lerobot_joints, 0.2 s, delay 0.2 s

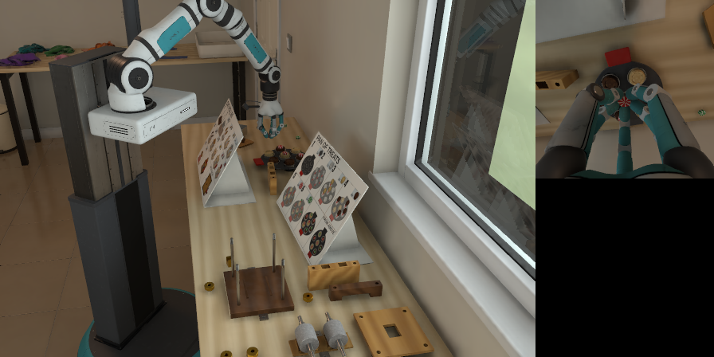R joints -65 50 92 0 38 3, 301 525 986, 0 -1 -100, 46 89 -1, 17, tips 0 -17 146, 16 -6 146, 10 13 146, -9 13 146, -16 -5 146. Torso joints 872. Base. Camera 1132 -1223 1773, -39 80 -46, 90 43 0
{"j1.pos": -65.3, "j2.pos": 50.5, "j3.pos": 91.6, "j4.pos": -0.3, "j5.pos": 38.2, "j6.pos": 2.7, "grip.pos": 11, "thumb_x.pos": 0.0, "thumb_y.pos": -17.2, "thumb_z.pos": 146.0, "index_x.pos": 16.2, "index_y.pos": -6.0, "index_z.pos": 146.1, "middle_x.pos": 9.9, "middle_y.pos": 13.0, "middle_z.pos": 146.1, "ring_x.pos": -9.0, "ring_y.pos": 12.6, "ring_z.pos": 146.1, "little_x.pos": -16.0, "little_y.pos": -5.3, "little_z.pos": 146.2, "t1.pos": 872.4, "forward.pos": 0.0, "left.pos": 0.0, "turn_left.pos": 0.0}

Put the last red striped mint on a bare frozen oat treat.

{"j1.pos": -67.8, "j2.pos": 55.7, "j3.pos": 86.5, "j4.pos": 0.1, "j5.pos": 37.6, "j6.pos": 4.8, "grip.pos": 1, "thumb_x.pos": 0.0, "thumb_y.pos": -12.0, "thumb_z.pos": 144.0, "index_x.pos": 9.4, "index_y.pos": -3.0, "index_z.pos": 142.9, "middle_x.pos": 5.8, "middle_y.pos": 6.8, "middle_z.pos": 142.6, "ring_x.pos": -4.3, "ring_y.pos": 7.5, "ring_z.pos": 142.4, "little_x.pos": -10.8, "little_y.pos": -3.4, "little_z.pos": 142.9, "t1.pos": 872.5, "forward.pos": -0.2, "left.pos": 0.1, "turn_left.pos": 0.0}
